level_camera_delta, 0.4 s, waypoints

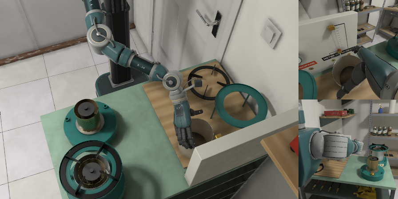R 222 1067 559, 64 76 -15, -27 4 -96, 96, tips 15 -31 112, 21 125 111, 4 126 112, -13 126 109, -29 121 88. Base. Camera 1212, 2 84 55, 100 -3 0

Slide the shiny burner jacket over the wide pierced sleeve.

R499529498500500500499t500500500i500500500m500500500r500499501l500500500 B500500500
